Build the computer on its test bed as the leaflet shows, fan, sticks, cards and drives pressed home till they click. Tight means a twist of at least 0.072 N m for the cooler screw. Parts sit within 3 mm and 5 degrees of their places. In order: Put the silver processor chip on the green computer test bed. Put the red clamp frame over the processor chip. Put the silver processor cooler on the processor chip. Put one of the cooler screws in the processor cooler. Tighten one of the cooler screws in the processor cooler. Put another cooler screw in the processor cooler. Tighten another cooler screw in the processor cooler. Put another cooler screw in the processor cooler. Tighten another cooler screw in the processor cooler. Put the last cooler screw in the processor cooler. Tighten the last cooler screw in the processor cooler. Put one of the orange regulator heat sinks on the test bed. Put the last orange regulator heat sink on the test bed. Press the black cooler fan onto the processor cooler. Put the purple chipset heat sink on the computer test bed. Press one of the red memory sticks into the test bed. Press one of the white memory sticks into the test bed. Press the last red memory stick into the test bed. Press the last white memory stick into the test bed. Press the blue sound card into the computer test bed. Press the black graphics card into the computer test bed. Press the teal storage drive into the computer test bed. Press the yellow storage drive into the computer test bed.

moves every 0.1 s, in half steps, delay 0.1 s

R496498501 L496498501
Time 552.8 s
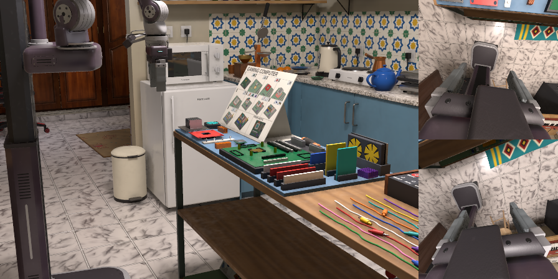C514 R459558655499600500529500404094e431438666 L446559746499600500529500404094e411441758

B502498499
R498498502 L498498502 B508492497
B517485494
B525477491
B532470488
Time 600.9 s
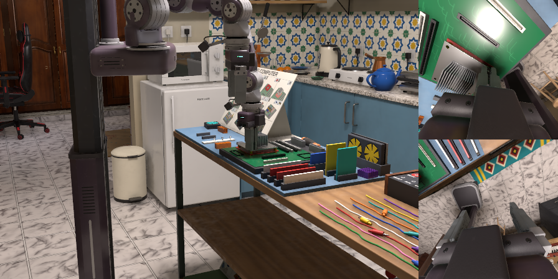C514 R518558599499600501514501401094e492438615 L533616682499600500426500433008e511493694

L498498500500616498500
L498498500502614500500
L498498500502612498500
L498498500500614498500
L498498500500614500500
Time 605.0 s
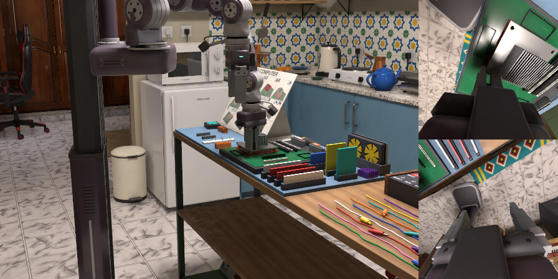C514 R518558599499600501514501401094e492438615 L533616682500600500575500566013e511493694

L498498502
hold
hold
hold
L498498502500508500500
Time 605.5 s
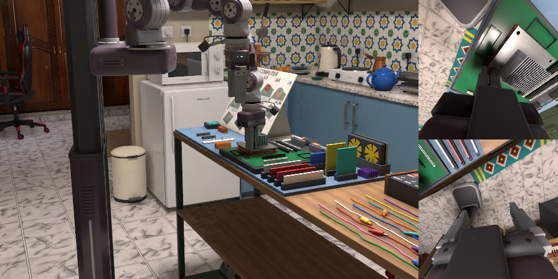C514 R518558599499600501514501401094e492438615 L533616682499600500569500572008e511493694

L498498502500548500500
L498498502500590498500
L498498502500610500500
L498498502500614500500
L498498502500614500500
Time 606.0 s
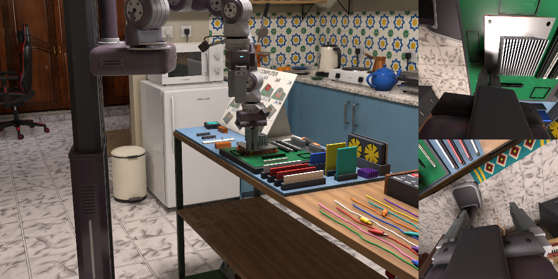C514 R518558599499600501514501401094e492438615 L533616682499600500599501515008e511493694

L498498502500614500500
L498498502500614500500
L498498502500614500500
L498498502500614500500
L498498502502612500500
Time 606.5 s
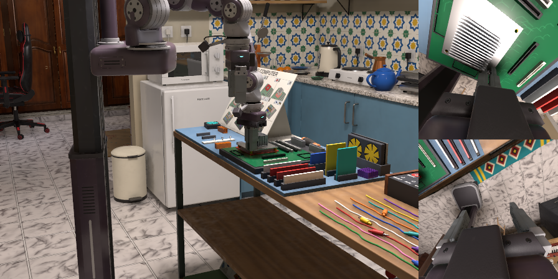C514 R518558599499600501514501401094e492438615 L533616682499600500560500420008e511493695

L498498502502612498500
L498498502500614500500
Re500500500 L498498502500614500500e507498496
L498498502500614500500
L498498502500616500500
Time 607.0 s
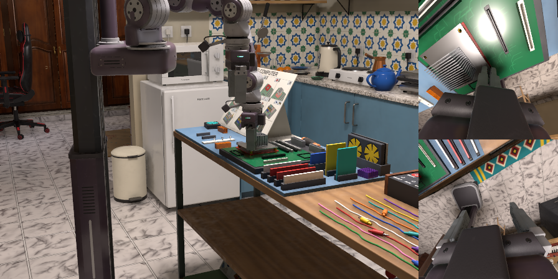C514 R518558599499600501514501401094e491438615 L533616682500600500460500408008e511493694

L498498502502614500500
L498498502502612498500
L498498502500614498500
L498498502500616500500
L498498502502616500500
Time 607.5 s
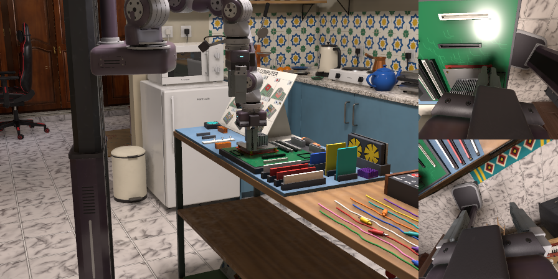C514 R518558599499600501514501401094e491438615 L533616682500600500400500491008e511492694

L498498502502614500500
L498498502500612500500
L498498502500614500500
L498498502500610498500
L498498502500588498500
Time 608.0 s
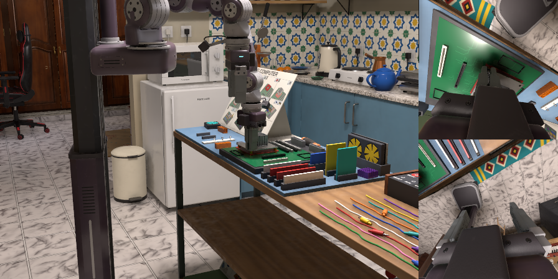C514 R518558599499600501514501401094e491438615 L533616682500600500444500583008e511493694

L498498502500560500510
L498498502500532500505
hold
hold
hold
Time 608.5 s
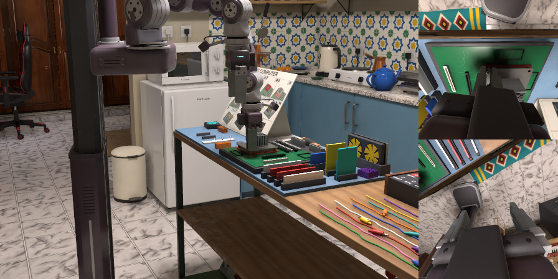C514 R518558599499600501514501401094e491438615 L533616682500600500479500598013e511493694

hold
L498498500500454500500
L498498498500406500500
L498498498500386500500
L498498500500386500500
L498498502500386500500
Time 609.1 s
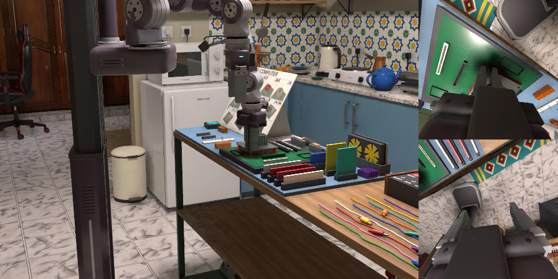C514 R518558599499600501514501401094e491438615 L533616681500600500423500564013e511493694

L496498503500384500500
L496498503500386500500
L496498503500388500500
L498498502500386500500
L498498500500386500500
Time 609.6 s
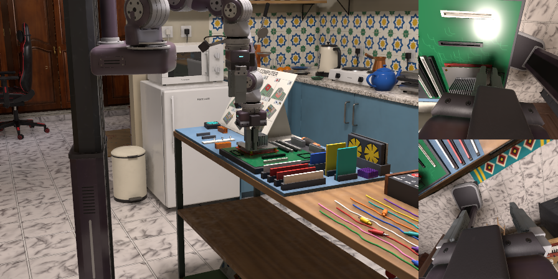C514 R518558599499600501514501401094e491438615 L533616682500600500407500464013e511493694

L498498500500386500500
L498498502500384498500
L498498502500384498500
L498498500498386500500
L498498500498386500500
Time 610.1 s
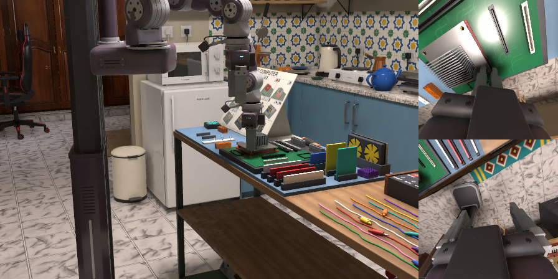C514 R518558599499600501514501401094e491438615 L533616682500600501487501401013e510493694

L498498502500384500500
L498498502500386500500
L498498500500386500500
L498500500498386500500
L496500501498386498500
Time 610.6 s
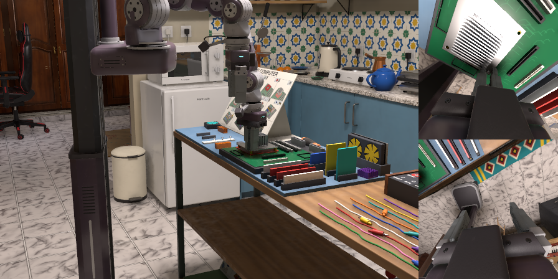C514 R518558599499600501514501401094e491438615 L533616681499600500581501441013e510493694

L496498503500386498500
L498498502500388500500
L498498502500386500500
L498498502500390500500
L498498502500412500500
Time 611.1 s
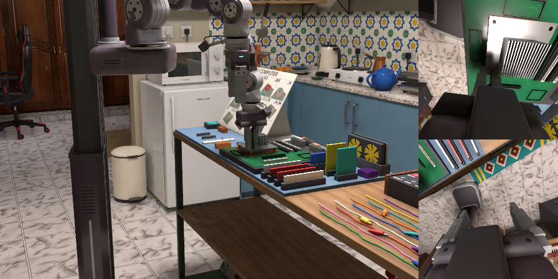C514 R518558599499600501514501401094e491438615 L533616682500600500591500541013e510493695

L498498502500438500487
L498498502500468500500
hold
hold
L498498502500508498500
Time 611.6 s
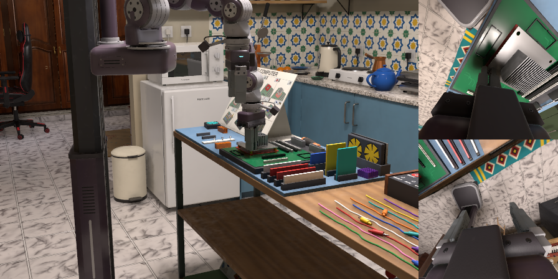C514 R518558599499600501514501401094e491438615 L533616682499600500569500573008e510493695

L498498502500546498500
L498498502500590500500
L498498502500610500500
L498498502500614500500
L498498502500614500500
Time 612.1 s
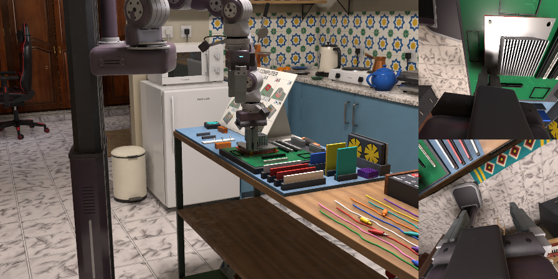C514 R518558599499600501514501401094e491438615 L533616682500600500599500515008e510493695

L498498502500614500500
L498498502500616500500
L498498502500616500500
L498498502502614500500
L498498502502614498500
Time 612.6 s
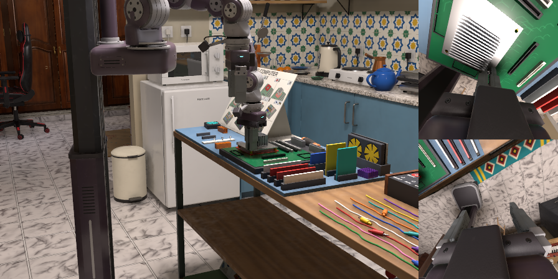C514 R518558599499600501514501401094e491438615 L533616682499600500561500420008e510493695

L498498502500614500500
L498498502500614500500
L498498502500614500500
L498498502500614500500
L498498502500616500500
